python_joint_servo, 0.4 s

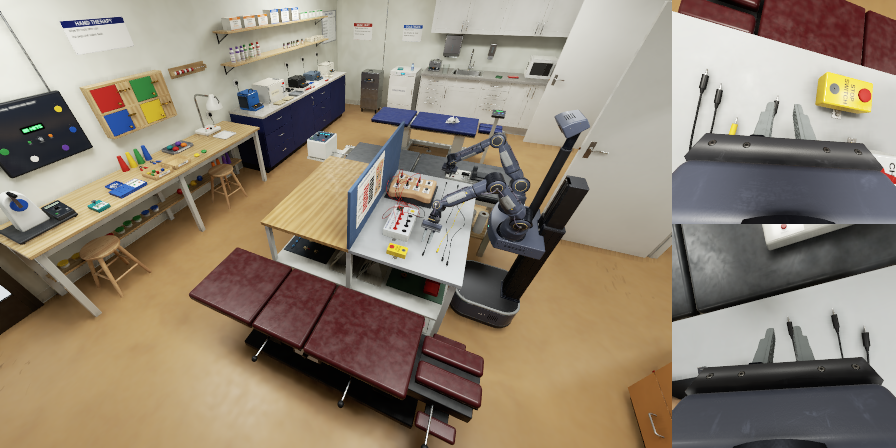R joints -1 40 -12 86 -52 58 -60, 531 -397 97, 2 -51 -86, -99 12 -9, 26. L joints 3 39 -17 86 -58 51 -61, 528 470 97, 6 58 -81, 99 9 14, 26. Torso joints 522. Base. Camera 474 1802 1270, 34 -69 -64, -90 -43 -2
right.servo_j([-0.010, 0.692, -0.202, 1.503, -0.912, 1.017, -1.042])
right.gripper.move(0.026)
left.servo_j([0.052, 0.682, -0.295, 1.504, -1.011, 0.890, -1.059])
left.gripper.move(0.026)
torso.move(0.522)
base.move(0.000, 0.000, 0.000)

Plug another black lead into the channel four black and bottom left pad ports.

right.servo_j([-0.097, 0.843, -0.317, 1.561, -1.125, 1.004, -0.887])
left.servo_j([0.012, 0.801, -0.383, 1.557, -1.208, 0.835, -0.999])
